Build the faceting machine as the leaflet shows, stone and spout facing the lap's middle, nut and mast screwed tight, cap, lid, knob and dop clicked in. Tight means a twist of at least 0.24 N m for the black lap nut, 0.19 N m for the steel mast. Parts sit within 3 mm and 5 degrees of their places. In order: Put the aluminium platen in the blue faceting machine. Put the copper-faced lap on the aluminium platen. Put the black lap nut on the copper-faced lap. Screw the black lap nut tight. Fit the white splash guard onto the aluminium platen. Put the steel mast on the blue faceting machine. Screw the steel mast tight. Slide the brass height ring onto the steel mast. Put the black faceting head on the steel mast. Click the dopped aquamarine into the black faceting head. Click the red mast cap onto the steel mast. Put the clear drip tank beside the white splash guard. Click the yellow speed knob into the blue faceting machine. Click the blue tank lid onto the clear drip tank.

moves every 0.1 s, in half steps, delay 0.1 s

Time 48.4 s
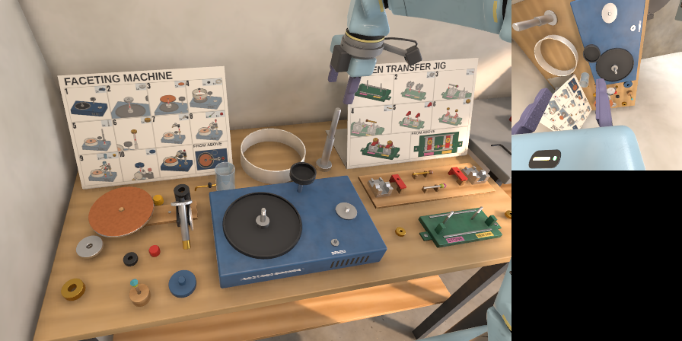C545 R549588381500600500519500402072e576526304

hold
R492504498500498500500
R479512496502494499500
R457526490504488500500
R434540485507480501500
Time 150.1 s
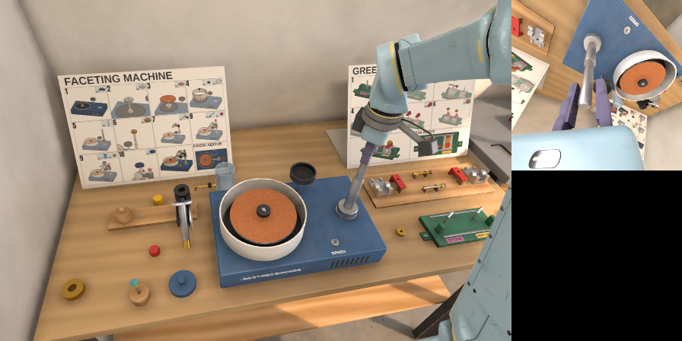C545 R562613366500600501461501408024e565523294

R511498499500402500500
R510498501500402500500
R509500504500402500500
R509502504502414499500
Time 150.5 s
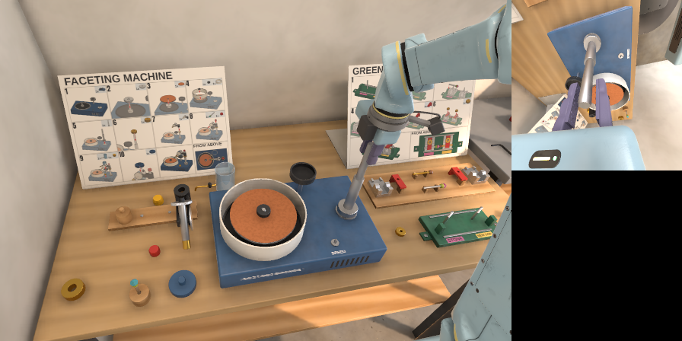C545 R564613366500600500534500406024e566523294

R507500505502428499500e511502503
R501500506500454500500
R497500506500486500484
R493500504500520500500
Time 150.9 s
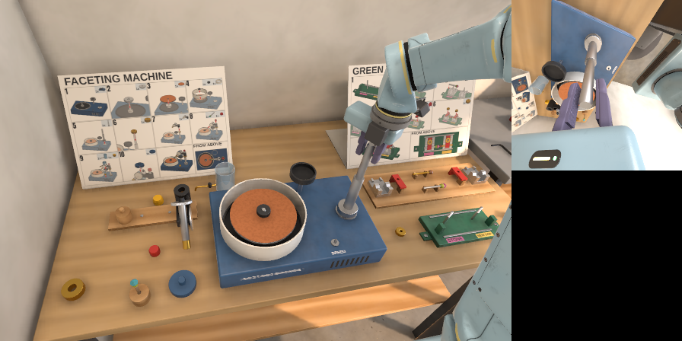C545 R565613367500600501571500430024e567524295

R495500498500550500500
R496500498498576501500
R495500496499590503500
R494500497501598502500
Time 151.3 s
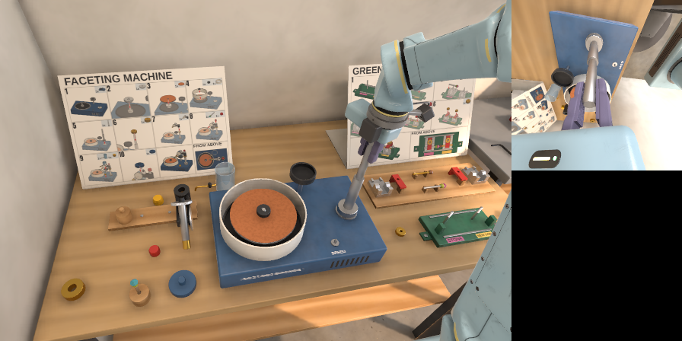C545 R564613367500600500536500407015e566524295

R495500498501596502500
R495500498501600502500
R495500498501600502500
R496500500501598502500
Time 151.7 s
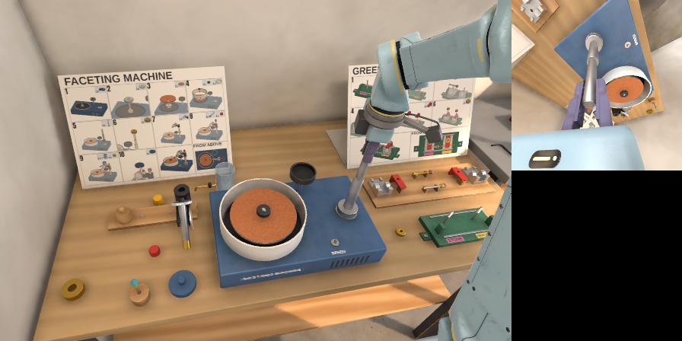C545 R562613367500600500464500407015e564524295

R496500500501600502500
R496500500501600502500
R497500502501602502500
R498500501501604502500
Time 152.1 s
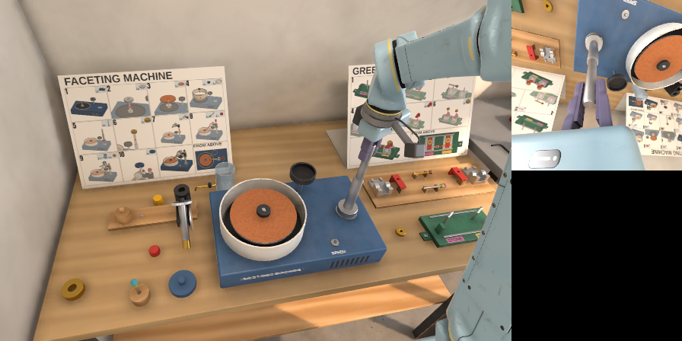C545 R561613369500600500410500456015e562524296

R498500501501604502500e499500503
R498500501501604502500
R500500500499602503500
R500500500499602503500
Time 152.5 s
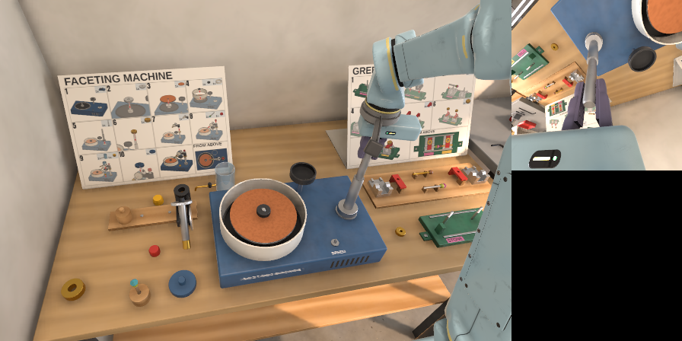C545 R562613370500600501405500530015e561525297

R500500500499604503500
R502500499499606503500
R502500499499608503500
R502500499499608503500
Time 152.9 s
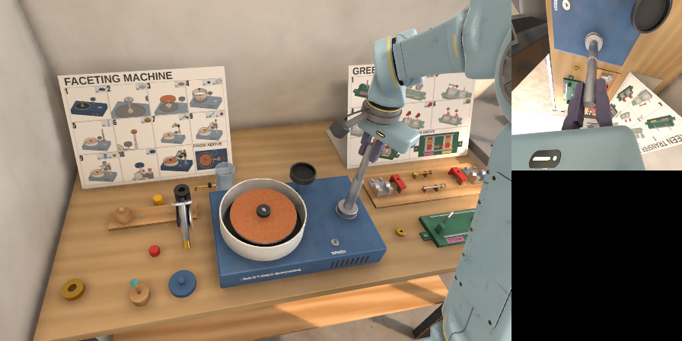C545 R563613371501600500454500589015e558525298

R501500497499608503500
R501500497502608503500
R502500495502608503500
R500500496502606503500e495500496
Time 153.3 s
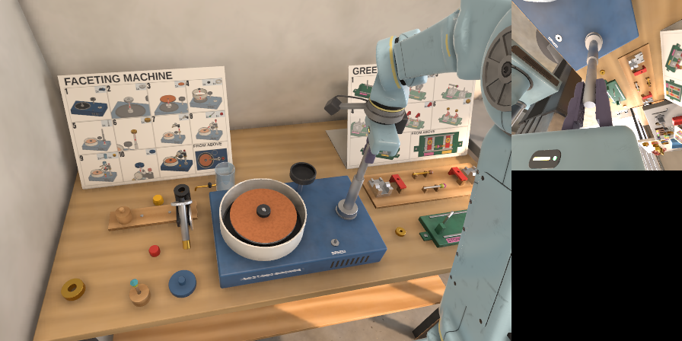C545 R564613371501600500532500595015e556525298

R500500496502608503500
R499500494502610503500
R499500494501606502500
R497500495501598502500
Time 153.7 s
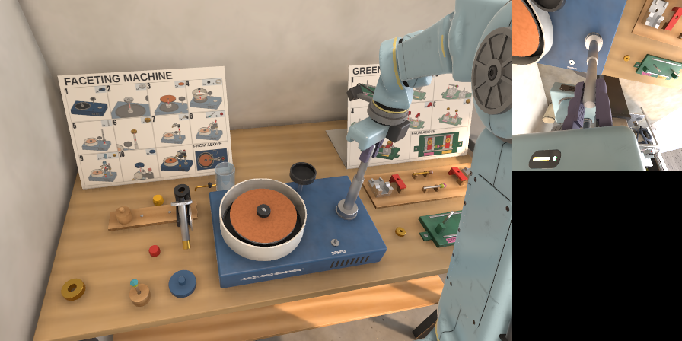C545 R565613369501600499591500542015e553526298

R497500495503582501500
R496500498503554501500
R497500499503524501500
hold
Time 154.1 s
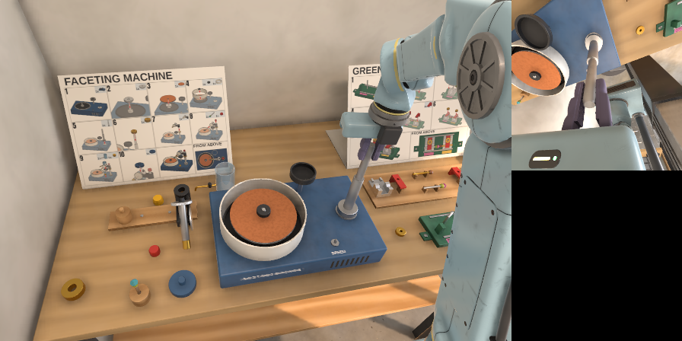C545 R565613368500600499600500493015e551526297

hold
R503500501503498501510
R505500502503494501509
R506500503503472501500
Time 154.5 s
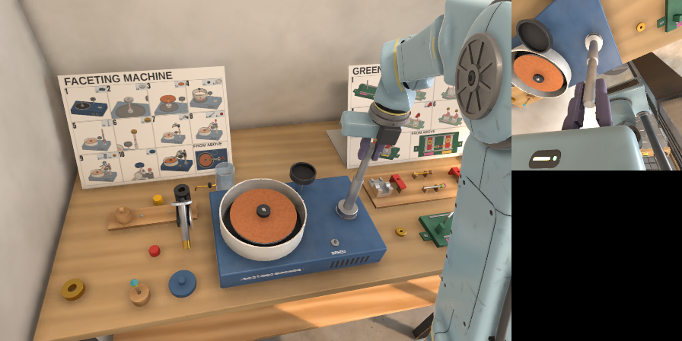C545 R566613368500600500600500493021e551526297

R503500505500444500500
R498500508500418500500
R495500512500400500500e520498507
R494500510502394499500
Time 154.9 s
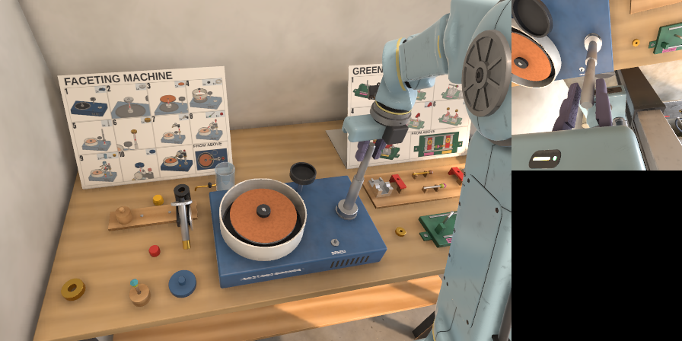C545 R566613370500600500592500539024e554526298

R493500508502394499500
R490500506500392500500
R490500506500392500500
R490500503500394500500
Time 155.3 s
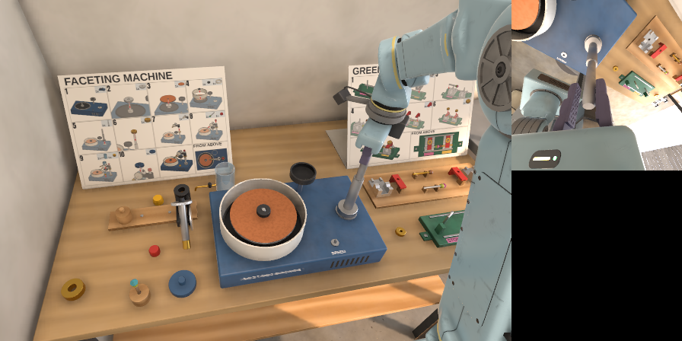C545 R564613372500600501535500593024e557525299

R488500500500392500500
R489500497499392498500
R491500496501394497500
R490500494502394499500
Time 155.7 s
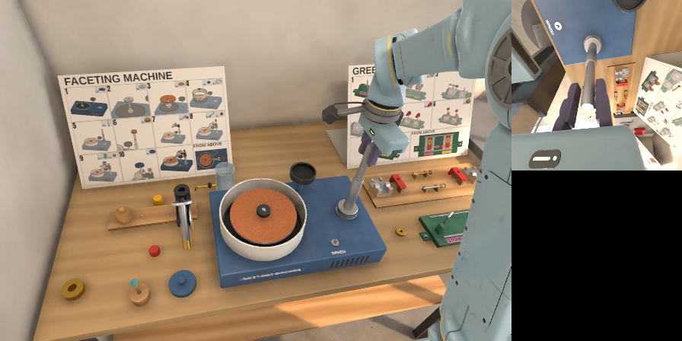C545 R562613371500600500457500590024e559525299

R491500492500392500500
R494500490500394500500
R497500490500396500500
R499500489502398499500
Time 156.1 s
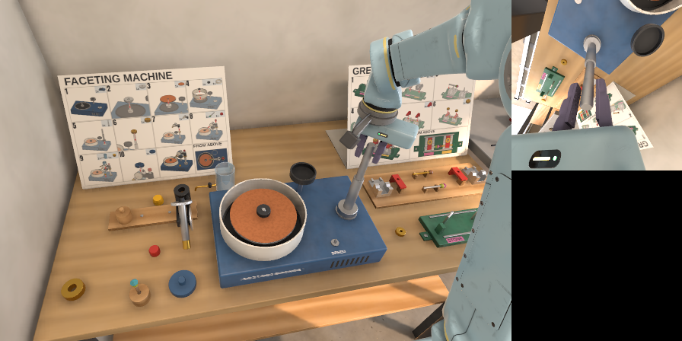C545 R560613370500600500405499532024e561524297

R499500489502400499500
R501500490499398498500
R504500491499400498500
R507500492500402500500
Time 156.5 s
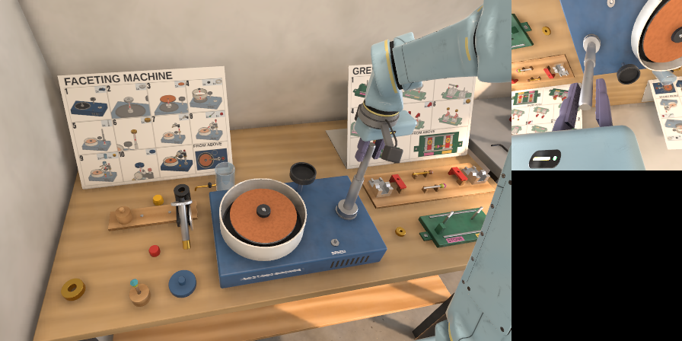C545 R560613368500600500410500457024e563524295

R508498491502402499500
R508500493502402499500
R509500495500402500500
R511500499500404500500
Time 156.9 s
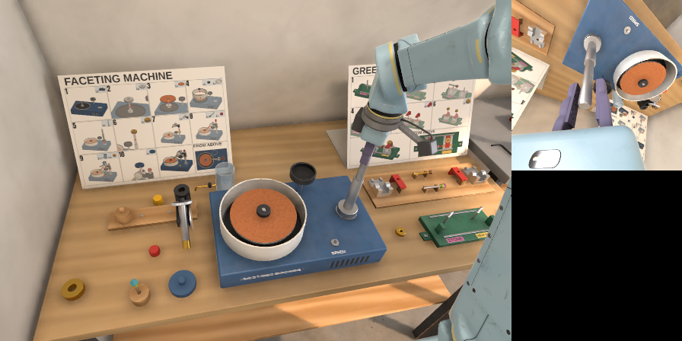C545 R562613366500600501462501407024e564523294

R511500499500404500500
R512500500500400500500e515500498
R511500503500404500500
R509500504500414500500
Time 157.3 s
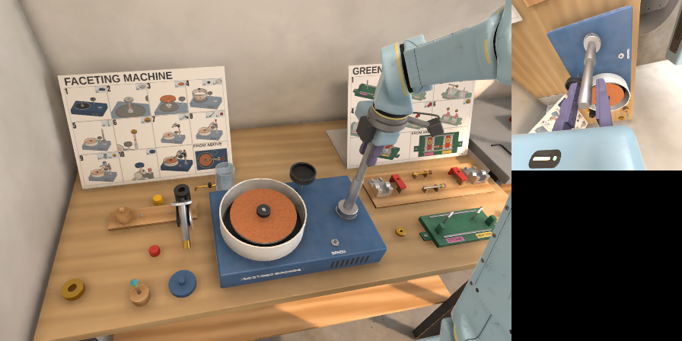C545 R564613366500600500534500406024e567524294

R505500504500426500500
R501500506500454500500
R497500506500484500484
R493500504500520500500
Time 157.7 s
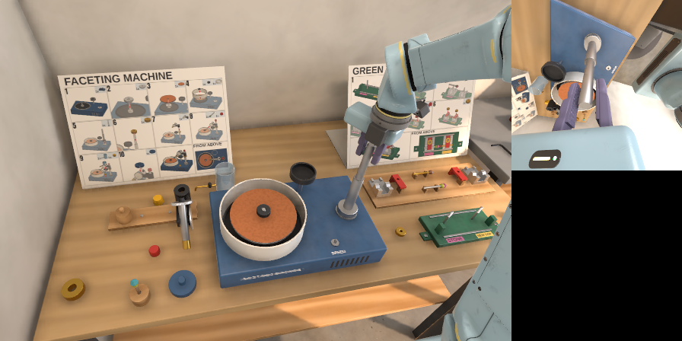C545 R565613367500600500571500430024e567524295

R496500500500550500500
R496500498500574500500
R496500498501590502500
R495500498501598502500
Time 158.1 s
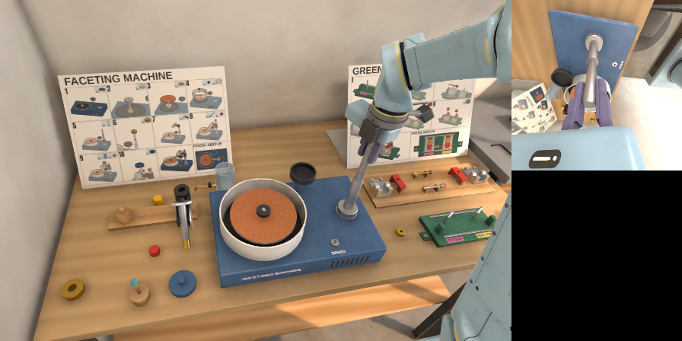C545 R564613367500600500537500407015e566524295

R495500498500598500500
R495500498500598500500
R495500498501598502500
R496500500501600502500
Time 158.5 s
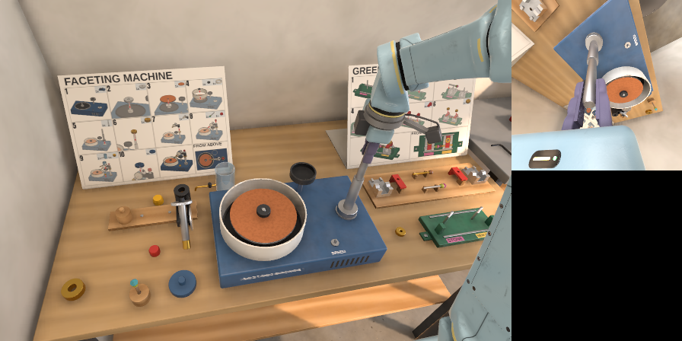C545 R562613367500600500465500406015e564524295

R496500500501600502500
R496500500500600500500
R498500501500602500500
R500500500501602502500
